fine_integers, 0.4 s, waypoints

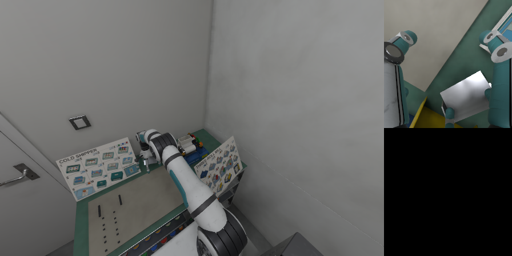R 725 67 82, -14 5 -99, 92 -35 -15, 146, tips 0 -82 147, 79 -26 147, 43 67 147, -44 68 147, -79 -26 147. Base. Camera 17 139 905, 67 -44 -60, -55 -83 0
72513,6672,8205,-24829,-17130,1255,14609,0,-8247,14672,7865,-2571,14653,4342,6709,14710,-4402,6771,14715,-7875,-2578,14656,0,0,0

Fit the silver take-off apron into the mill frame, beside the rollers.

72574,6647,9557,-24845,-17141,1243,15810,0,-8204,14684,7784,-2561,14661,6698,7092,14008,-6747,7167,13964,-7814,-2563,14665,-1,13,2
